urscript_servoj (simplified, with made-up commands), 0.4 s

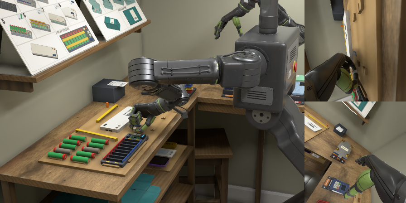R joints -39 76 91 136 98 -103 33, 267 -381 266, 0 0 -100, 100 0 0, 96, tips 15 -12 123, 21 106 124, 4 106 125, -13 107 122, -28 104 102. L joints 93 31 -127 125 20 -94 66, 461 198 16, 34 69 -64, -90 44 0, 2, tips 18 -34 106, 19 -57 108, 6 -45 65, -10 -42 58, -22 -41 52. Torso joints 345. Base. Camera -307 1585 721, 41 -84 -35, -90 -43 -3
right: servoj([-0.6796, 1.3227, 1.5929, 2.3715, 1.7189, -1.7949, 0.5690])
right: rq_move(0)
right: set_thumb([0.015, -0.012, 0.123])
right: set_index([0.021, 0.106, 0.124])
right: set_middle([0.004, 0.106, 0.125])
right: set_ring([-0.013, 0.107, 0.122])
right: set_little([-0.028, 0.104, 0.102])
left: servoj([1.6266, 0.5456, -2.2186, 2.1744, 0.3495, -1.6485, 1.1562])
left: rq_move(250)
left: set_thumb([0.018, -0.034, 0.106])
left: set_index([0.019, -0.057, 0.108])
left: set_middle([0.006, -0.045, 0.065])
left: set_ring([-0.010, -0.042, 0.058])
left: set_little([-0.022, -0.041, 0.052])
set_torso([0.345])
set_base([0.000, 0.000, 0.0000])

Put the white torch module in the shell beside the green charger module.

left: servoj([1.6220, 0.5447, -2.2204, 2.1722, 0.3450, -1.6482, 1.1589])
left: rq_move(255)
left: set_thumb([0.018, -0.035, 0.105])
left: set_index([0.019, -0.055, 0.107])
left: set_ring([-0.011, -0.043, 0.057])
left: set_little([-0.021, -0.041, 0.053])
